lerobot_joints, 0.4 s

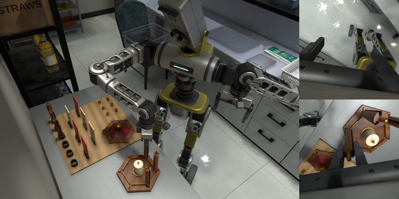R joints 90 19 -97 101 -92 83 -36, 397 -20 178, 0 0 -100, 88 47 0, 23. L joints 109 81 -69 143 125 -110 69, 220 271 354, 0 0 -100, 0 -100 0, 110. Torso joints 470. Base. Camera 925 259 1010, -65 -33 -69, -48 88 3
{"right_j1.pos": 89.7, "right_j2.pos": 19.1, "right_j3.pos": -96.5, "right_j4.pos": 101.1, "right_j5.pos": -91.6, "right_j6.pos": 83.4, "right_j7.pos": -36.3, "right_grip.pos": 21, "left_j1.pos": 108.9, "left_j2.pos": 80.9, "left_j3.pos": -68.6, "left_j4.pos": 142.7, "left_j5.pos": 125.4, "left_j6.pos": -110.4, "left_j7.pos": 69.0, "left_grip.pos": 100, "t1.pos": 469.8, "forward.pos": 0.0, "left.pos": 0.0, "turn_left.pos": 0.0}

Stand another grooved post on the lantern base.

{"right_j1.pos": 87.6, "right_j2.pos": 18.8, "right_j3.pos": -98.1, "right_j4.pos": 100.4, "right_j5.pos": -93.9, "right_j6.pos": 81.6, "right_j7.pos": -36.3, "right_grip.pos": 0, "left_j1.pos": 108.9, "left_j2.pos": 80.9, "left_j3.pos": -68.6, "left_j4.pos": 142.7, "left_j5.pos": 125.3, "left_j6.pos": -110.4, "left_j7.pos": 69.0, "left_grip.pos": 100, "t1.pos": 469.8, "forward.pos": -0.1, "left.pos": 0.0, "turn_left.pos": 0.0}
